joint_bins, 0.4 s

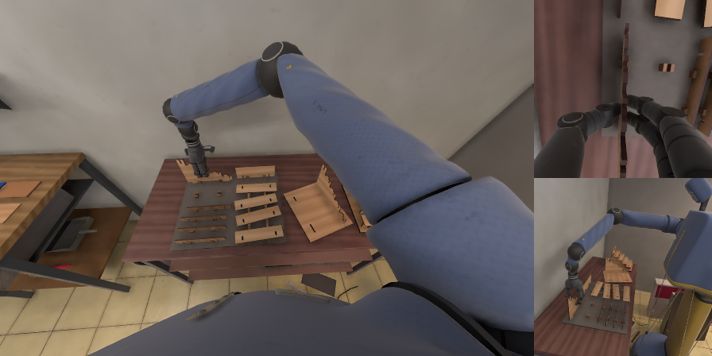R joints 95 -14 -120 66 -63 21 -9, 757 293 90, -8 0 -100, -100 -3 8, 2, tips 0 -13 176, 15 11 178, -15 11 178. Torso joints 810. Camera 134 -4 800, 62 -3 -78, -5 -100 0

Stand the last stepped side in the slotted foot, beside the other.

136 129 128 134 129 133 132 0 128 137 123 128 121 125 128 121 125 127
